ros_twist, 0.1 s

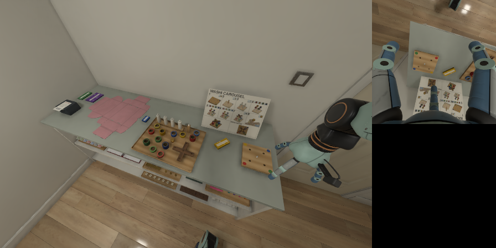R 404 54 325, 0 0 -100, 0 100 0, 142, tips 0 -82 147, 71 41 147, -71 41 147. Base. Head 34 48. Camera 35 254 766, 56 38 -74, 56 -83 0

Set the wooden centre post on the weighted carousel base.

twist: {linear: {x: 0.000, y: 0.000, z: 0.000}, angular: {x: 0.00, y: 0.00, z: 0.00}}
gripper: {position: 0.142}
thumb: {thumb_x: 0.000, thumb_y: 0.000, thumb_z: 0.000}
index: {index_x: 0.000, index_y: 0.000, index_z: 0.000}
middle: {middle_x: 0.000, middle_y: 0.000, middle_z: 0.000}
cmd_vel: {linear: {x: 0.047, y: 0.149}, angular: {z: 0.18}}
head: {pan: 0.00, tilt: 0.00}
